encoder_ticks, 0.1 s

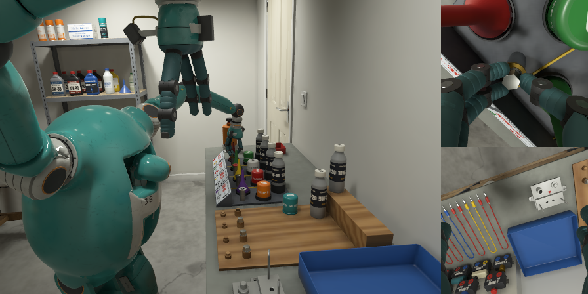R joints -14 147 44 71 -40 109 110, 388 -327 493, 0 0 -100, 0 100 0, 126, tips 0 -75 146, 12 74 147, -12 74 147. L joints 61 105 -92 64 -61 67 -60, 255 743 77, -12 4 -99, 89 -44 -12, 9, tips 0 13 145, 12 -13 146, -12 -13 146. Torso joints 478. Base. Camera 534 -736 572, -22 93 -29, 98 22 -4
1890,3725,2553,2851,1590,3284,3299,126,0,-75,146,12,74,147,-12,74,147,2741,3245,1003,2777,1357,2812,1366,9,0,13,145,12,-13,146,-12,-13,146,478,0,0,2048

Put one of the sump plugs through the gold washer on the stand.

1889,3725,2553,2851,1590,3283,3299,126,0,-75,146,12,74,147,-12,74,147,2741,3245,1003,2777,1357,2813,1366,0,0,11,144,12,-11,145,-12,-11,145,478,0,0,2048
